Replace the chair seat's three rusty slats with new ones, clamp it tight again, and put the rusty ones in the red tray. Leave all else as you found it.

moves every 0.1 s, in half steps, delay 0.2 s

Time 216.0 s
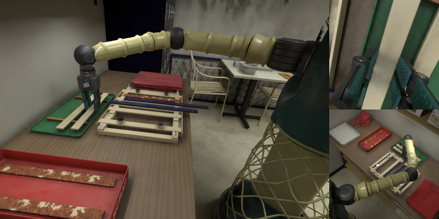C529 R420600433500600500400500506031e518527503

R537460487500476500500
R548472482500468500500
R557482481500464500500
R559488480499462498500
R559490480501462497500
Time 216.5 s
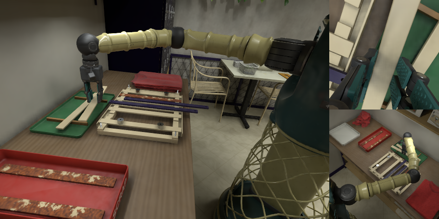C529 R427590432499600500401499488031e522526509

R557492481502464499500
R557492481500464500500
R556492483499462498500
R555494482501462497500
R554498483502462499500
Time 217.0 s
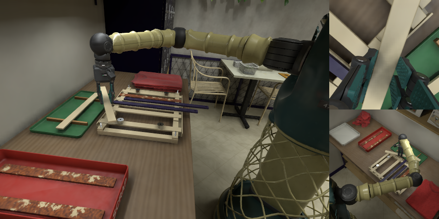C529 R440588428499600500410499457031e526526514

R554500483502462499500
R553502486499462498500
R553502486499462498500
R551504487499464498500
R550506488499464498500
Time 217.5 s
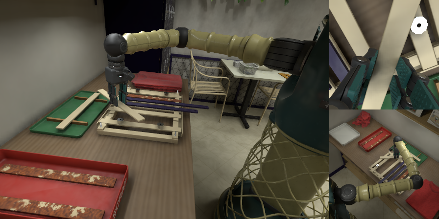C529 R456587424499600500433499425031e530526520

R550508488501462497500
R550508488502462499500
R550508488500464500500
R549510491499464498500
R549514491499462498500
